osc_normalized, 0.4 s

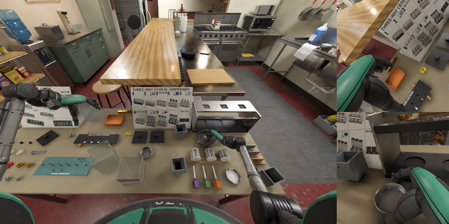R 487 -230 816, 1 72 -70, 100 5 7, 81, tips 15 -1 125, 24 95 126, 7 95 125, -10 40 66, -22 39 60. L 454 386 1091, 1 1 -100, -90 43 0, 96, tips 15 12 123, 21 -106 124, 4 -106 125, -13 -107 122, -28 -104 102. Base. Head 0 45. Camera 84 0 1484, 70 0 -71, 0 -100 0

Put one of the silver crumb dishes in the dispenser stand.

[0.000, 0.000, 0.000, 0.000, 0.000, 0.000, -0.09, -0.001, 0.073, 0.000, -0.001, -0.078, 0.000, 0.000, -0.087, 0.000, 0.000, 0.000, 0.000, 0.000, 0.000, 0.000, 0.000, 0.000, 0.000, 0.000, 0.000, 0.000, -1.00, 0.000, 0.000, 0.000, 0.000, 0.000, 0.000, 0.000, 0.000, 0.000, 0.000, 0.000, 0.000, 0.000, 0.000, 0.000, 0.000, 0.000, 0.000, 0.000, 0.000]
